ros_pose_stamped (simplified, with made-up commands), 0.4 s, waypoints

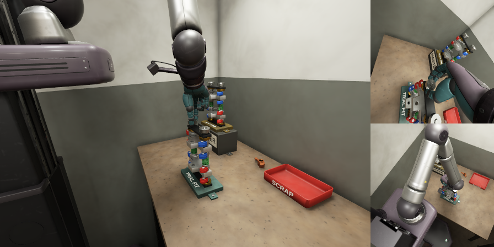R 373 -18 211, -1 0 -100, 51 86 0, 24, tips 15 27 124, 24 66 125, 6 66 125, -9 40 60, -21 40 55. Base. Camera 165 -512 372, 33 89 -30, 93 -36 -6
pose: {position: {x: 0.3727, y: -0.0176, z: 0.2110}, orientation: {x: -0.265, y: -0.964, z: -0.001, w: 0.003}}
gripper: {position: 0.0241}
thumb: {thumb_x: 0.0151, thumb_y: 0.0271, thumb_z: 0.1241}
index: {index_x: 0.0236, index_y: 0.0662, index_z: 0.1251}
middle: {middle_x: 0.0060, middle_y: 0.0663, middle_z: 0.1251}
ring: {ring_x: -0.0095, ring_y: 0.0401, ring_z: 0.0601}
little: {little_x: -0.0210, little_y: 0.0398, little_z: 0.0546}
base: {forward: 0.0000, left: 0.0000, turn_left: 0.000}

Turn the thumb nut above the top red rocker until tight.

pose: {position: {x: 0.3720, y: -0.0194, z: 0.2110}, orientation: {x: -0.385, y: -0.923, z: -0.001, w: -0.001}}
gripper: {position: 0.0099}
thumb: {thumb_x: 0.0161, thumb_y: 0.0382, thumb_z: 0.1210}
index: {index_x: 0.0226, index_y: 0.0623, index_z: 0.1241}
middle: {middle_x: 0.0057, middle_y: 0.0593, middle_z: 0.1226}
ring: {ring_x: -0.0094, ring_y: 0.0411, ring_z: 0.0571}
little: {little_x: -0.0210, little_y: 0.0408, little_z: 0.0525}
base: {forward: -0.0002, left: -0.0003, turn_left: 0.000}
